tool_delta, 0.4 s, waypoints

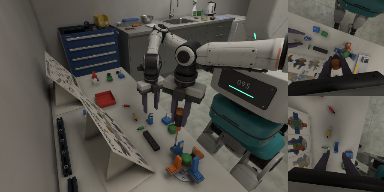R 25 525 637, 0 100 0, 88 0 47, 52. L 122 420 436, 0 100 0, 83 0 -56, 30. Base. Camera 636, -1 57 82, 100 2 0

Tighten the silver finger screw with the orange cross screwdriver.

R500501500500500500500 L500500510500500441470 B500500500
